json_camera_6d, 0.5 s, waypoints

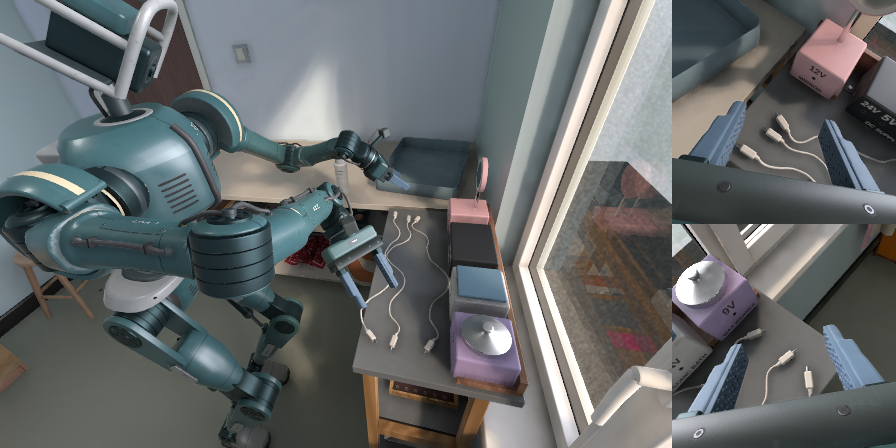R 79 132 602, 49 86 -12, -81 41 -41, 70. L 197 -133 936, 80 40 45, 16 57 -81, 67. Base. Camera 620, -10 -80 -59
{"right": {"position": [0.079, 0.132, 0.602], "rotation": [0.309, -0.298, -0.903, -0.812, 0.411, -0.414], "gripper": 0.070}, "left": {"position": [0.197, -0.133, 0.936], "rotation": [0.580, -0.717, -0.386, 0.164, 0.567, -0.807], "gripper": 0.067}, "base": [0.000, 0.000, 0.000]}

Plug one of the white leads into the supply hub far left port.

{"right": {"position": [0.079, 0.132, 0.602], "rotation": [0.309, -0.298, -0.903, -0.812, 0.412, -0.414], "gripper": 0.070}, "left": {"position": [0.248, -0.062, 0.977], "rotation": [0.532, -0.798, -0.283, 0.368, 0.519, -0.771], "gripper": 0.060}, "base": [0.000, 0.000, 0.000]}
